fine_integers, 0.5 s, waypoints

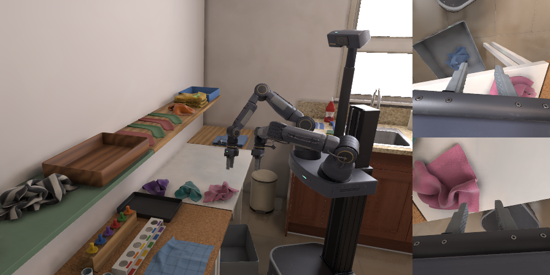R 504 -273 871, 10 15 -98, -63 -76 -18, 45. L 340 -223 872, 12 24 -96, 54 80 26, 45. Base. Camera 977 1407 1670, -18 -93 -33, -98 18 1
50390,-27252,87129,-27942,10037,-659,4474,33978,-22294,87219,8998,29357,4079,4486,0,0,0

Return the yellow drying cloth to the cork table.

50503,-27111,87101,-27963,10041,-652,4474,34091,-22160,87196,8998,29367,4048,4486,-771,-885,-24
